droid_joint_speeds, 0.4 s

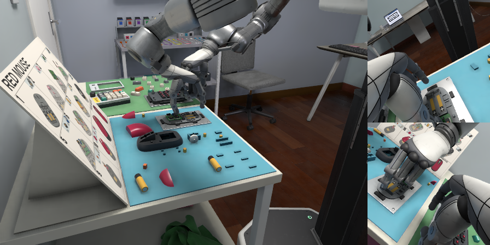R joints 10 53 -55 125 7 -46 47, 474 -174 59, 11 12 -99, 85 50 16, 21, tips 15 25 122, 17 77 124, 7 47 81, -11 43 72. L joints 66 14 -79 70 112 -83 -93, 485 -49 42, -14 7 -99, 91 40 -10, 47, tips 12 -8 133, 16 -94 136, 6 -47 80, -11 -43 71. Torso joints 847. Base. Camera 495 720 363, 1 -90 -44, -100 -1 0

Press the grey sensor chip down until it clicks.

[0.01, 0.00, 0.00, 0.00, 0.01, 0.00, 0.00, 0.80, 0.000, 0.000, 0.000, 0.000, 0.000, 0.000, 0.000, 0.000, 0.000, 0.000, 0.000, 0.000, 0.00, -0.01, 0.00, -0.03, 0.00, 0.00, -0.02, 0.54, 0.000, 0.000, 0.000, 0.000, 0.000, 0.000, 0.000, 0.000, 0.000, 0.000, 0.000, 0.000, -0.002, 0.000, 0.000, 0.000]
